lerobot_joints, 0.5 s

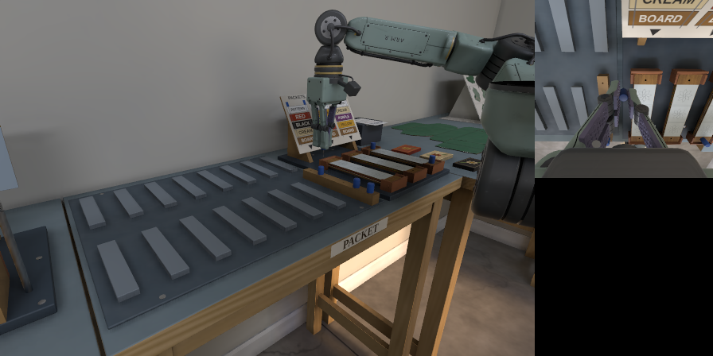R joints 71 107 -72 109 -67 101 -138, 649 -100 82, 0 0 -100, 1 -100 0, 11. Torso joints 585. Base. Camera 151 440 260, 75 -55 -36, -59 -80 -1
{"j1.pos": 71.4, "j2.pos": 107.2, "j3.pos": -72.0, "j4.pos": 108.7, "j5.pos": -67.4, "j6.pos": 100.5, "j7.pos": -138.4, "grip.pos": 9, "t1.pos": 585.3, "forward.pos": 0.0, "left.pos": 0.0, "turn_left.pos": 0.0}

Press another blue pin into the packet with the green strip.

{"j1.pos": 78.8, "j2.pos": 104.5, "j3.pos": -73.5, "j4.pos": 99.5, "j5.pos": -72.5, "j6.pos": 103.3, "j7.pos": -155.6, "grip.pos": 0, "t1.pos": 584.8, "forward.pos": -0.1, "left.pos": 0.2, "turn_left.pos": 0.0}
